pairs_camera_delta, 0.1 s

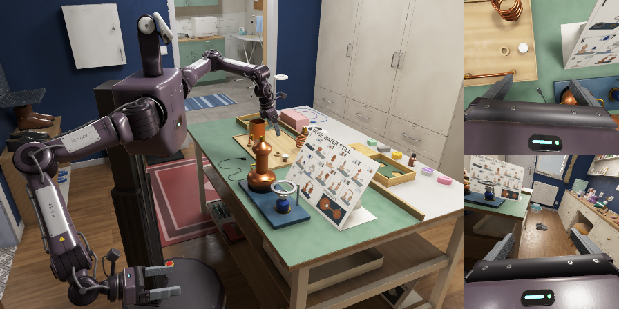R -158 328 854, 94 0 33, 33 10 -94, 110. L 208 -126 1607, 31 82 48, 20 43 -88, 110. Base. Camera 1634, -3 -89 -45

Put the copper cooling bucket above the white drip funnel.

R: position x=+0 y=+0 z=+0 rotation rx=-0.1 ry=+0.0 rz=+0.0 | L: position x=-6 y=-23 z=+48 rotation rx=+0.4 ry=-3.9 rz=-4.6 | base forward=+0 left=+0 turn_left=+0.0
